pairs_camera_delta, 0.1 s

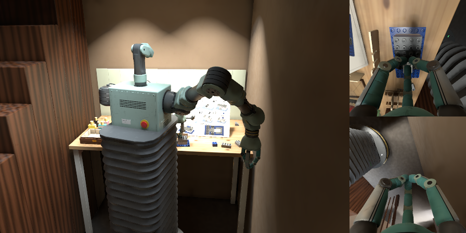R 343 224 1247, 1 94 35, 53 29 -80, 0, tips 0 -5 146, 5 7 147, -8 6 147. L 32 118 1823, 1 94 34, 51 29 -81, 8, tips 0 11 147, 8 -5 147, -14 -8 147. Base. Camera 810, -1 -94 -34

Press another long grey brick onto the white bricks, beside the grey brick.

R: position x=+0 y=+0 z=+0 thumb thumb_x=+0 thumb_y=+3 thumb_z=-1 index index_x=-4 index_y=-3 index_z=-3 middle middle_x=+4 middle_y=-2 middle_z=-2 | L: position x=+2 y=+1 z=+1 grip=-8 thumb thumb_x=+0 thumb_y=-6 thumb_z=+0 index index_x=-4 index_y=+2 index_z=-1 middle middle_x=+5 middle_y=+3 middle_z=+0 | base forward=+0 left=+0 turn_left=+0.0
